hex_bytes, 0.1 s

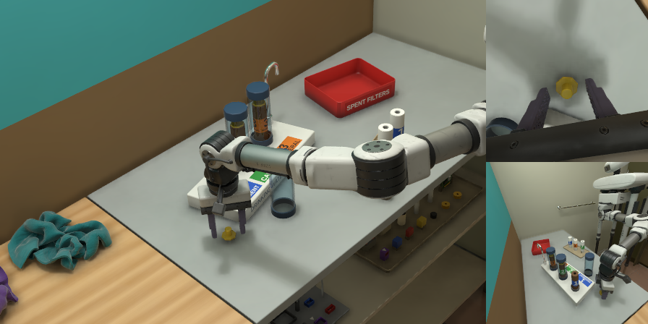R -122 1071 1212, -1 100 1, -99 -1 -14, 54. Base. Camera 1949, -5 59 81, 100 8 0

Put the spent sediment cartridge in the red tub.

7F17FF787800800800828800800800
